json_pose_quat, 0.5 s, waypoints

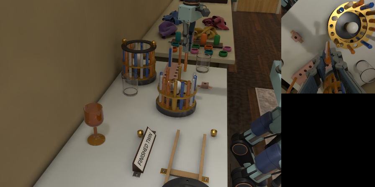R 472 -6 250, 1 -1 -100, 42 91 -1, 12. Base. Camera 371 1114 669, 23 -83 -51, -96 -27 0
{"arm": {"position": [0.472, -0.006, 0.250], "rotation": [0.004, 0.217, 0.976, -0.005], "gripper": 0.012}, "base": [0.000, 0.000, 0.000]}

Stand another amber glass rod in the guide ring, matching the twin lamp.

{"arm": {"position": [0.465, 0.022, 0.228], "rotation": [0.000, 0.184, 0.983, -0.001], "gripper": 0.000}}
